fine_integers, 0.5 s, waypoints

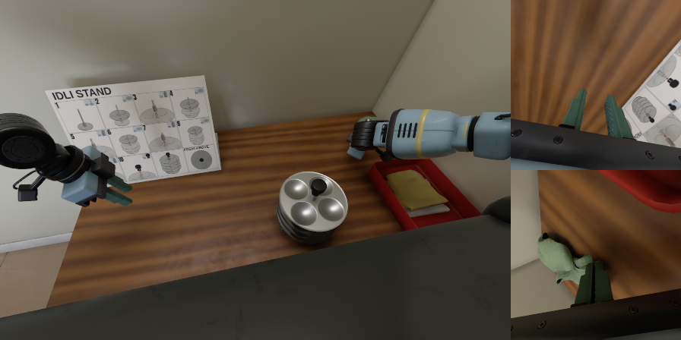R 586 -497 22, 45 -49 -74, -51 54 -67, 2. L 450 247 144, 5 -25 -97, 99 16 1, 29. Base. Camera 153 -14 566, 58 -12 -80, -20 -98 0
58611,-49685,2167,-9925,25260,-9701,193,45031,24686,14416,18972,22348,-2385,2890,0,0,0

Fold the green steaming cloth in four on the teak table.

59166,-50282,4894,-9923,25277,-9684,363,45024,24688,14422,18972,22347,-2384,2890,-2,1,1
